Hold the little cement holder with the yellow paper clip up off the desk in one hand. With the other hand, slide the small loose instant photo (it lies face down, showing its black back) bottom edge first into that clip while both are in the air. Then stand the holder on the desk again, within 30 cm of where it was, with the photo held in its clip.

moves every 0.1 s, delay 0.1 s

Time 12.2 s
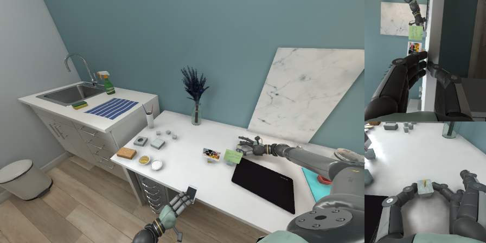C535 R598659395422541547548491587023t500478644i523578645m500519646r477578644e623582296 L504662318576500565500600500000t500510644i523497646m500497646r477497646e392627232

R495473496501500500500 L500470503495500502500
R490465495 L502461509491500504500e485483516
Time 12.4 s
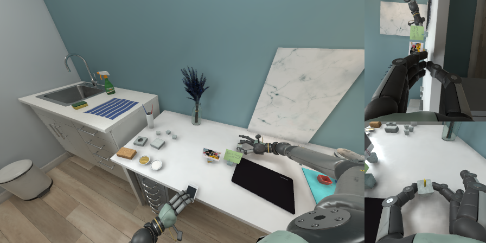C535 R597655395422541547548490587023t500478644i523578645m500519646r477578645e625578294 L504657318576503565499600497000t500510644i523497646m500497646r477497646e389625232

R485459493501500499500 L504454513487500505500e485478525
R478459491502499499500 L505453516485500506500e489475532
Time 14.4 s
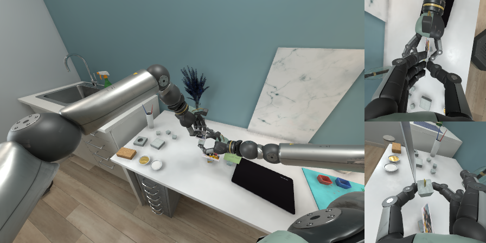C535 R525621370426536557546465582023t500478644i523578645m500519646r477577645e630556288 L519592363552584514465537414000t500510644i523497646m500497646r477497646e434541296

R497497498
hold
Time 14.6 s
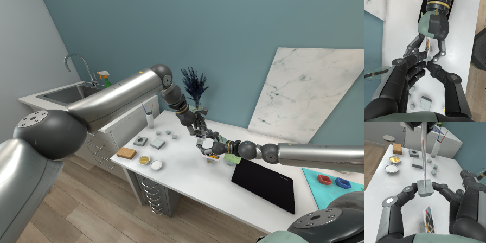C535 R524621370426536557546465582023t500478644i523578645m500519646r477577645e630556288 L519593364552584514465536414000t500510644i523497646m500497646r477497646e435540296

hold
L499499499
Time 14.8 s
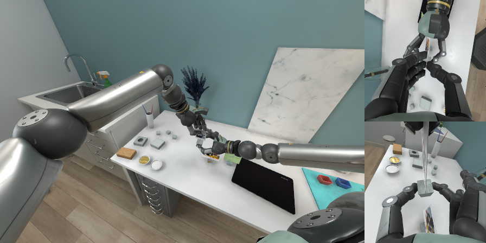C535 R524621370426536557546465582023t500478644i523578645m500519646r477577645e630556288 L519593364552584514465536414000t500510644i523497646m500497646r477497646e435541296

hold
R500500499
hold
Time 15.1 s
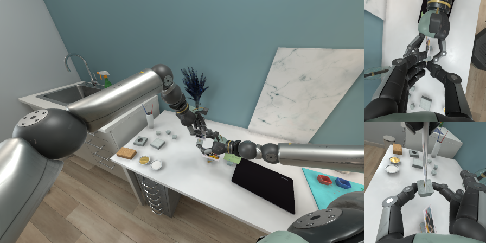C535 R524621370426536557546465582023t500478644i523578645m500519646r477577645e630556288 L519593364552584514465536414000t500510644i523497646m500497646r477497646e435541296

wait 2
Ri500509495r500509496
Rr500510495
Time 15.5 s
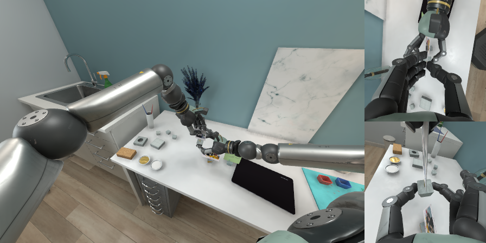C535 R524621370426536557546465582023t500478644i523579644m500519646r477579644e630556288 L519593364552584514465536414000t500510644i523497646m500497646r477497646e435541296

Ri500509495
Ri500509495r500509494
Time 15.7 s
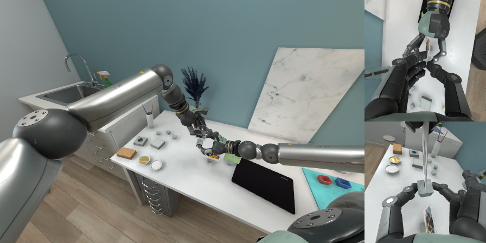C535 R524621370426536557546465582023t500478644i523585641m500519646r477585641e630556288 L519593364552584514465536414000t500510644i523497646m500497646r477497646e435541296

Ri500509494r500509494
Ri500509494r500509494
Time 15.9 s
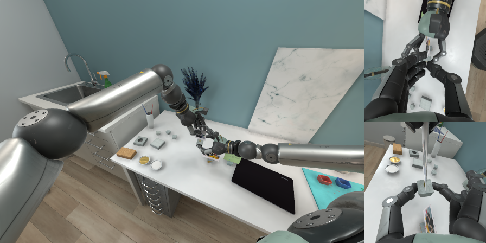C535 R524621370426536557546465582023t500478644i523591638m500519646r477590637e630556288 L519593364552584514465536414000t500510644i523497646m500497646r477497646e435541296

Ri500508494r500508495
Rr500506496
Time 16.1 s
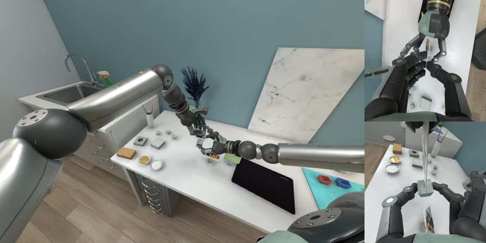C535 R524621370426536557546465582023t500478644i523594635m500519646r477594635e630556288 L519593364552584514465536414000t500510644i523497646m500497646r477497646e435541296

hold
hold
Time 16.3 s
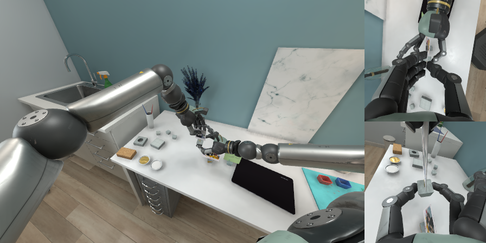C535 R524621370426536557546465582023t500478644i523598632m500519646r477599632e630556288 L519593364552584514465536414000t500510644i523497646m500497646r477497646e435541296

L498500502499502499500
L496500506498503498500
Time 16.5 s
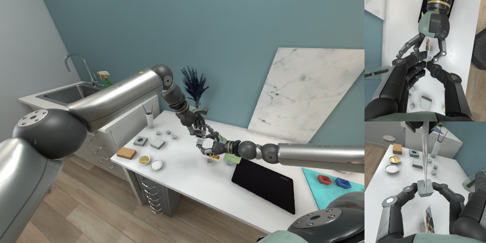C535 R524621370426536557546465582023t500478644i523598632m500519646r477599632e630556288 L519593365553584513464536414000t500510644i523497646m500497646r477497646e436541296

L496501505e508494499
L498501501500501500500
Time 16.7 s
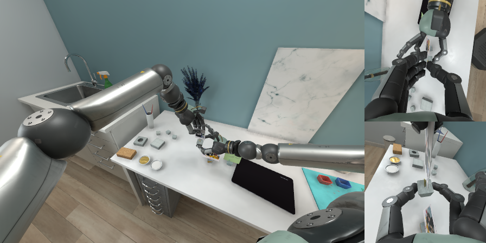C535 R524621370426536557546466582023t500478644i523598632m500519646r477599632e630556288 L518593366554583511463535414000t500510644i523497646m500497646r477497646e437539295

hold
hold
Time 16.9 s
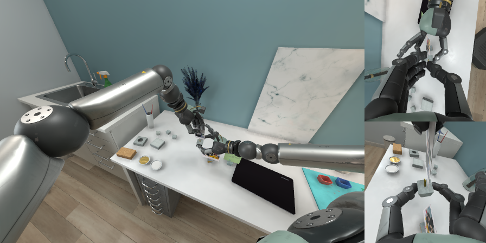C535 R524621370426536557546465582023t500478644i523598632m500519646r477599632e630556288 L518593366554584511463535414000t500510644i523497646m500497646r477497646e437539295

hold
hold
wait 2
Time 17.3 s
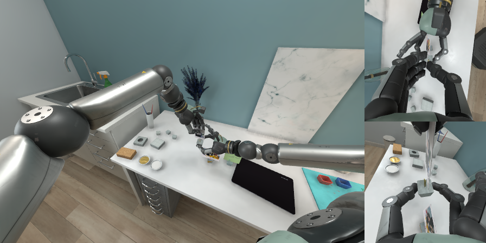C535 R524621370426536557546465582023t500478644i523598632m500519646r477599632e630556288 L518593366554584511463535414000t500510644i523497646m500497646r477497646e437539295

hold
L499500497
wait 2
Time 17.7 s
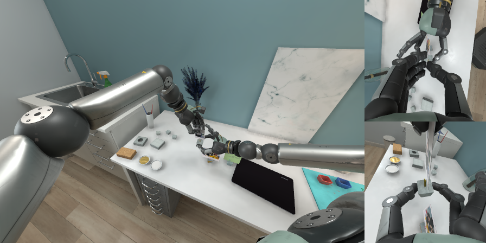C535 R524621370426536557546465582023t500478644i523598632m500519646r477599632e630556288 L518594366554584511463535414000t500510644i523497646m500497646r477497646e437539296

hold
L499500498501500499500
